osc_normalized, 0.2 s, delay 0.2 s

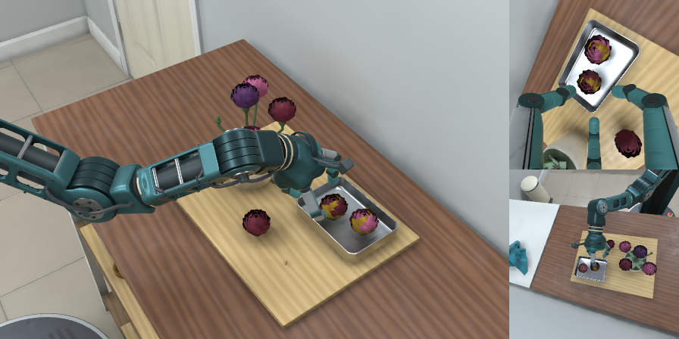R 601 -410 98, 39 -7 -92, -92 6 -39, 63, tips 0 -40 152, 34 20 152, -35 20 152. Base. Camera 40 -948 915, 44 57 -70, 76 -65 -4

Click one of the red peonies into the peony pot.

[-0.226, 0.122, 0.028, -0.054, 0.003, -0.003, 0.14, 0.000, 0.000, 0.000, 0.000, 0.000, 0.000, 0.000, 0.000, 0.000, 0.000, 0.000, 0.000]
